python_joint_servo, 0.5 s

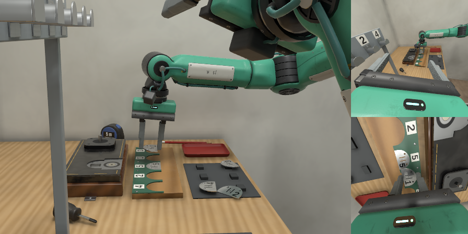R joints 48 54 -45 82 -117 91 -77, 644 -477 62, 9 -2 -100, 99 9 9, 37. L joints 30 11 -7 129 68 -78 144, 527 61 362, 41 -90 -15, -87 -34 -36, 110. Torso joints 637. Camera 569 556 356, 1 -98 -21, -100 -1 1
right.servo_j([0.846, 0.942, -0.784, 1.436, -2.046, 1.584, -1.351])
right.gripper.move(0.037)
left.servo_j([0.518, 0.198, -0.113, 2.256, 1.192, -1.358, 2.514])
left.gripper.move(0.110)
torso.move(0.637)

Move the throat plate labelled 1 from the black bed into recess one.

right.servo_j([0.809, 0.981, -0.786, 1.389, -1.985, 1.599, -1.419])
right.gripper.move(0.028)
